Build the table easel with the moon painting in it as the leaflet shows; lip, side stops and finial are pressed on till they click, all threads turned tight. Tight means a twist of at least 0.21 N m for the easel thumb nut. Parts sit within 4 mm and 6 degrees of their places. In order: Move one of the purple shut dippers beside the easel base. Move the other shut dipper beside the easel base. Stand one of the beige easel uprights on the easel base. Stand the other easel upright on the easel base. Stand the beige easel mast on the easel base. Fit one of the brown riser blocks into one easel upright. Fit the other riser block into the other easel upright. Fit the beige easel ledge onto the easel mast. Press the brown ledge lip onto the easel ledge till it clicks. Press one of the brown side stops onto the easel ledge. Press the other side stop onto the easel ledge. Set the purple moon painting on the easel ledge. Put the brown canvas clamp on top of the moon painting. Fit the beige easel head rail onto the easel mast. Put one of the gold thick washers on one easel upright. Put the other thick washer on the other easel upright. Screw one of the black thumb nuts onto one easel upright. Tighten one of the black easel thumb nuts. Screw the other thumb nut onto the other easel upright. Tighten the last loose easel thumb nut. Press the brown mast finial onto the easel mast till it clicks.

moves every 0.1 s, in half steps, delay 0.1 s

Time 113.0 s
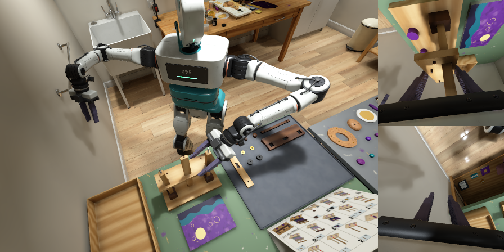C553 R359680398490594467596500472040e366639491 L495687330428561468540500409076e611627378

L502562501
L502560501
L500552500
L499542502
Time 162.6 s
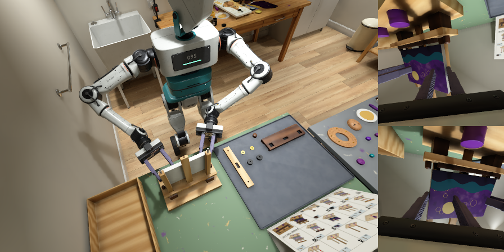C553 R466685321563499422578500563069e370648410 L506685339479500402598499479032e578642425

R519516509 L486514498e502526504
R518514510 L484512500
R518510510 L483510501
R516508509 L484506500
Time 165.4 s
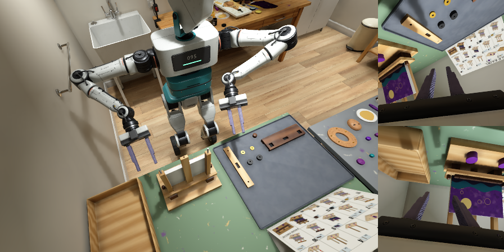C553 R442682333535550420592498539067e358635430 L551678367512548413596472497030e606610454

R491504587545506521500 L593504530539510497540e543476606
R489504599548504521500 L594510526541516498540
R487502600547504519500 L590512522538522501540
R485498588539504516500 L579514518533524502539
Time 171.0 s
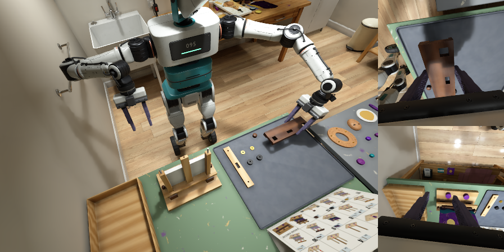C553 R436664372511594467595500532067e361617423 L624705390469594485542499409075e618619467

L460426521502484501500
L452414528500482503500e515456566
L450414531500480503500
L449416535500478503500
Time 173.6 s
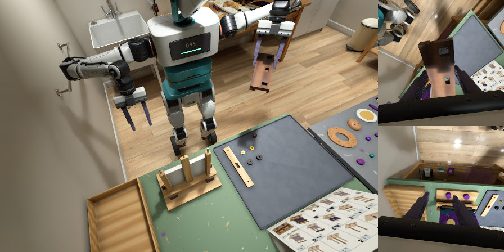C553 R435664372511594467595500531067e361617423 L576630422488594468594500466075e620599502

R497500500 L500498497498500499500 B506500468
L498498499 B508500458
B510499449
L498500499 B512499441
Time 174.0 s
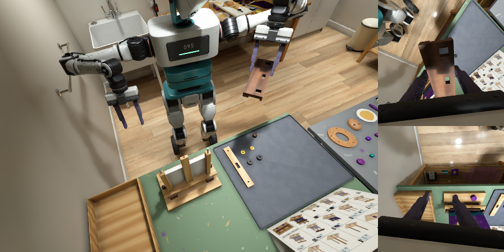C553 R421664376506594466598500518067e354617437 L568630407484594469589500454075e622599479

B513499434
L498498499 B514499429
R499500502 L498498499 B514499426
B515499424
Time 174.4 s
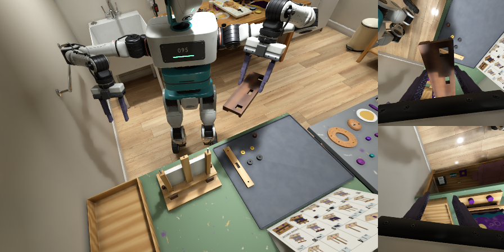C553 R400664386499594465600500497067e348617461 L549630384478594474577500436075e618599444

B515499424
B515499425
B514499427
B513499432
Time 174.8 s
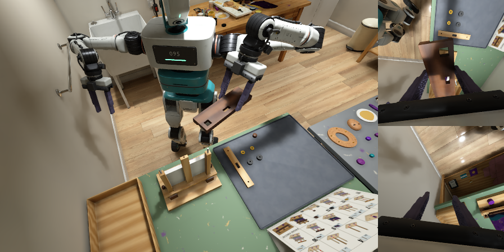C553 R380664402491594467597500474067e346617487 L525630366473594480560500420075e605598407

B512499438
B511500446
L502498501 B509500454
B507500464
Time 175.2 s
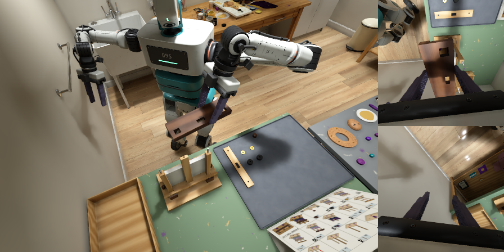C553 R368664417485594469591500458067e349617506 L504630356470594484545500411075e591598383

R500500500 B505500474
L502498501 B503500485
R503500497
hold
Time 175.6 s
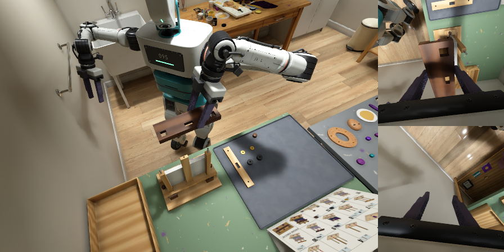C553 R365664421484594470588500453067e351617511 L498630353469594486540500408075e586599376

hold
hold
hold
L496502489
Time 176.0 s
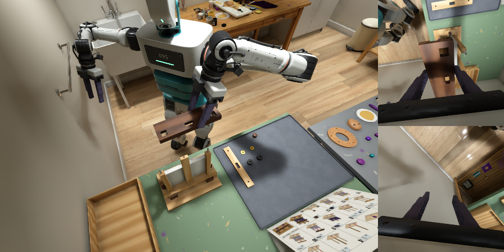C553 R365664421484594470588500453067e351617511 L498630354469594486540500408075e586599377

L494506474
L489508451
L484508430
L483506419
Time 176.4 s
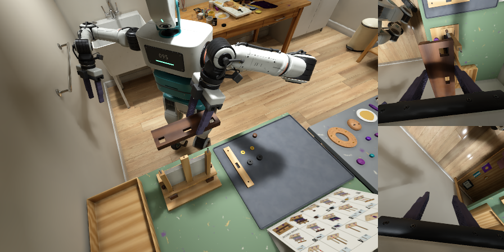C553 R365664421484594470588500453067e351617511 L496632343469594487540500408075e583598373

L486504419
L488510437e479490485
L493516459e488494492
L496520480
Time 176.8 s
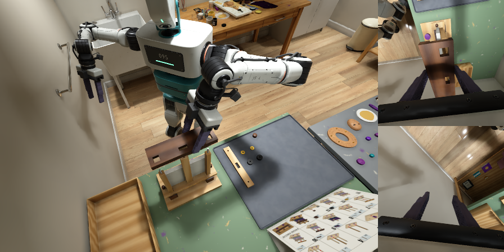C553 R365664421484594470588500453067e351617511 L493634330469594487540500408075e578596370

L500522494
L502514501
hold
hold
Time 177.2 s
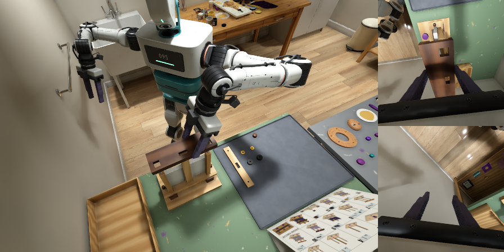C553 R365664421484594470588500453067e351617511 L493638329469594486540500408075e578597370

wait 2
L500502500
L500506500
L500510500
L499510502
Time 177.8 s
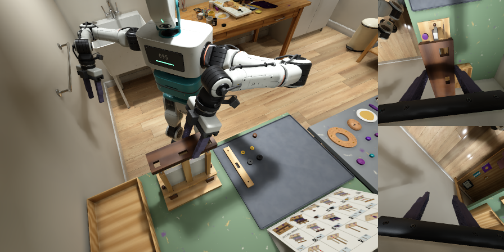C553 R365664421484594470588500453067e351617511 L492639329469594486540500408075e578598370

L499510502
L500510500
L500510500
L500510500
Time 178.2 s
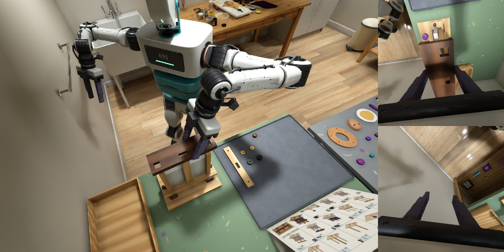C553 R365664421484594470588500453067e351617511 L492641329469594486540500408075e579598370

L500508500
L500508500
L500510500
L502510501
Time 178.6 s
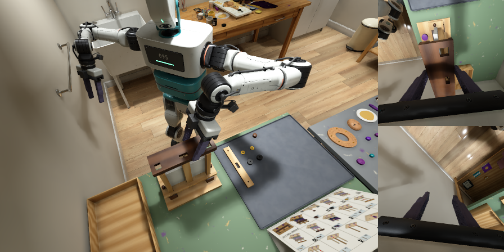C553 R365664421484594470588500453067e351617511 L492644329469594486540500408075e579599370

L502510501
L500510500
L500510500
L500510500
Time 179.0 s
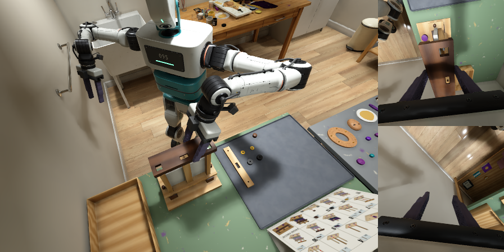C553 R365664421484594470588500453067e351617511 L492646329469594486540500408075e580600370

L500510500
L500510500
L500508500
L500508500
